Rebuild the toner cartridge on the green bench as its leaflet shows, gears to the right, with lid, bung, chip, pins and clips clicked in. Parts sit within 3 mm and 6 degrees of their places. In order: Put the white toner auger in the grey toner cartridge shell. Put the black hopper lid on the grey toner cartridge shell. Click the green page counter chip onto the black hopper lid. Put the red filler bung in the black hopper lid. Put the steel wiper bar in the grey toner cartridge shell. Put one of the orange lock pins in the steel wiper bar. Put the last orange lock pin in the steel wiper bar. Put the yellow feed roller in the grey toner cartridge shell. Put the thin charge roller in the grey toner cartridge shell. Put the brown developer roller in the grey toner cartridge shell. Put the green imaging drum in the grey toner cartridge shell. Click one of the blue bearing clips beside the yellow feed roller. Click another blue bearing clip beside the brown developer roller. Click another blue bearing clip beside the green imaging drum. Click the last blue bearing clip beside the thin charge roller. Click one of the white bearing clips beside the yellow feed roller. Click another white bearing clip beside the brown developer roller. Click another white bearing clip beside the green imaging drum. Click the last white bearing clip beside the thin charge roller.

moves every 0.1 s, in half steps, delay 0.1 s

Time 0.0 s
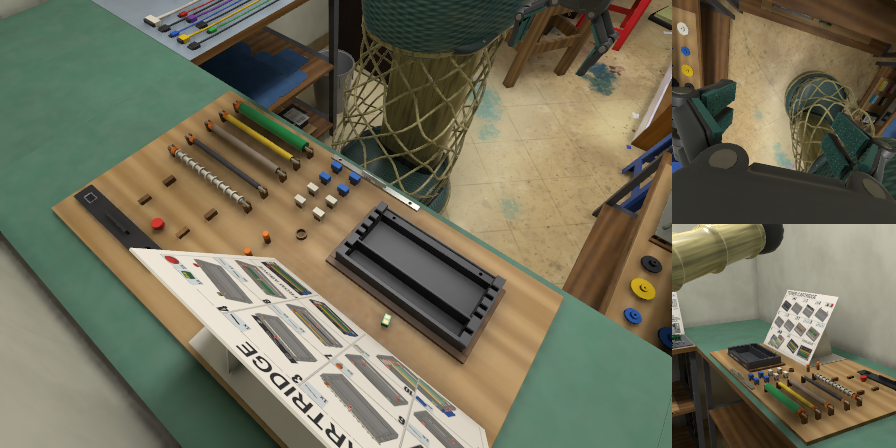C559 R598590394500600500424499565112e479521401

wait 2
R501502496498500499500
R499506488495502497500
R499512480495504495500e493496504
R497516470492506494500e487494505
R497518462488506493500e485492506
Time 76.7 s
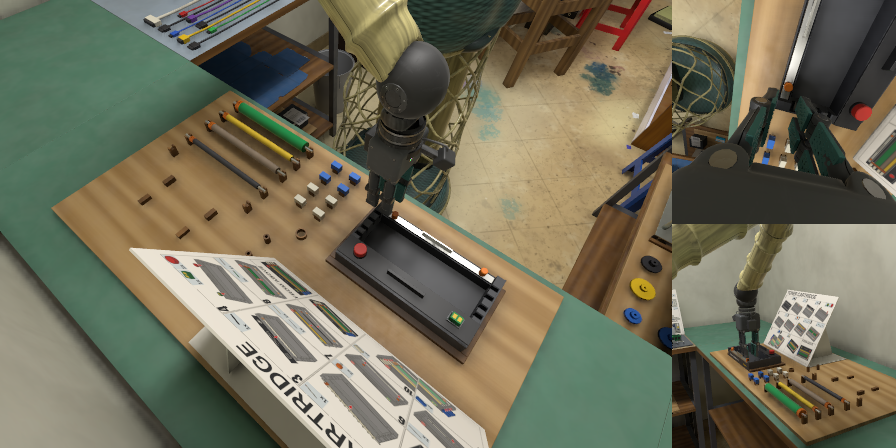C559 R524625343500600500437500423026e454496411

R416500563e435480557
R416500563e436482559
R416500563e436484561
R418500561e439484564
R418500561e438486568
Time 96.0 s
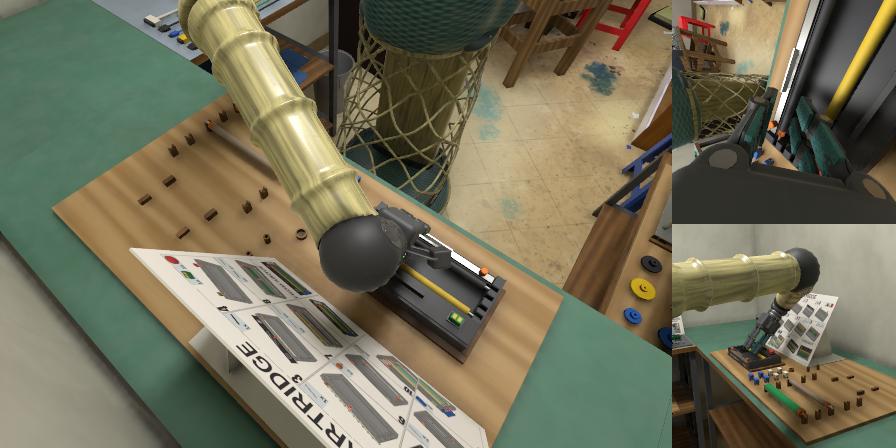C559 R533625324542575552453566442028e455544395

R416490563485500514500e410440563
R415494564485500514500e417442565
R415496564484500512500e424444568
R415498564484500512500e429448571
R414498562485500514500e435450571
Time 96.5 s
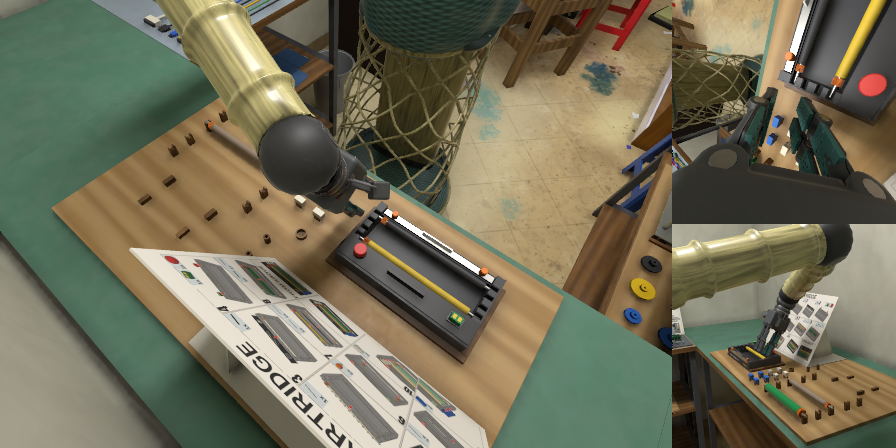C559 R511622341532586539446550433028e431528413

R414498562485500514500e438452575
R416498563485498514500e443454578
R415498564485498514500e445458581
R415498564485500514500e448458584
R416498563485500514500e451462586
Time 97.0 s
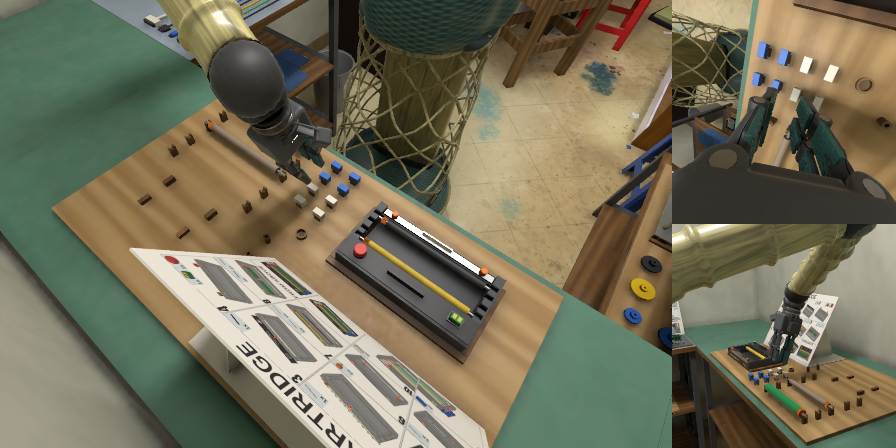C559 R487622359520595525441532426028e414515434

R416498563485500514500e455466587
R416498561485500514500e458470590
R416502561485500514500e458476592
R416508561485500514500e462484591
R423518557487500513500e466492582
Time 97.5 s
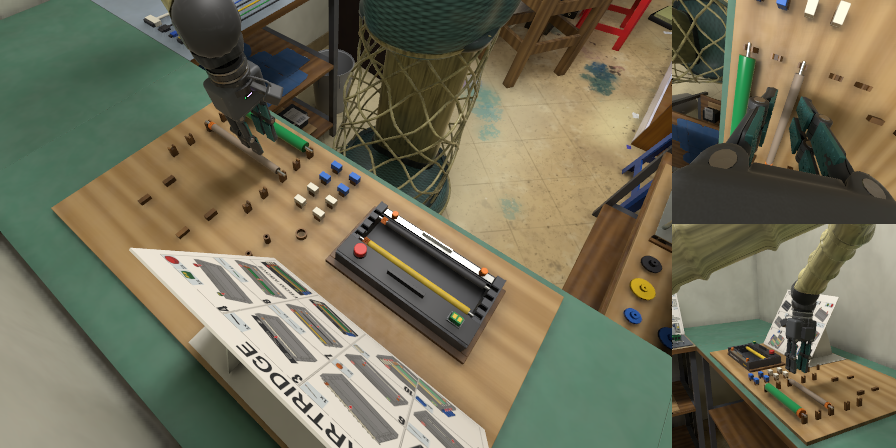C559 R464622376509599510438513423028e401507459

R436522548488500511500e473500568
R458518531492500508500e484502543
R479512515
hold
R500500500500500502500
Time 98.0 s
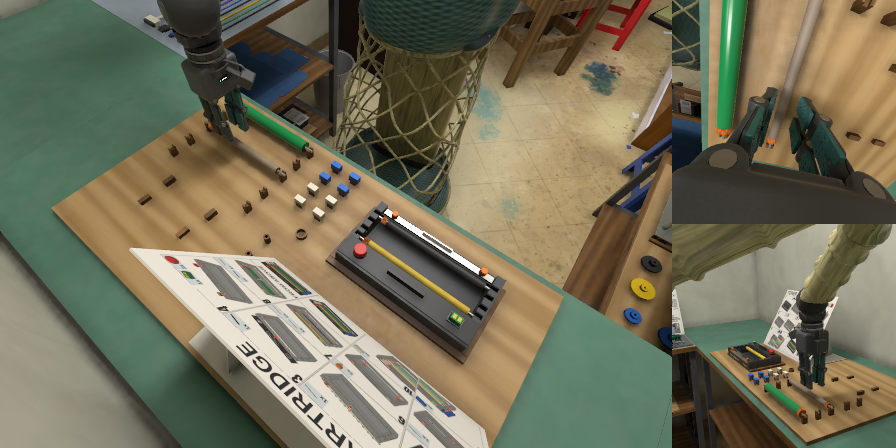C559 R449626387501600500437501422028e395507475

hold
hold
R504506499
R505514497
R507522494
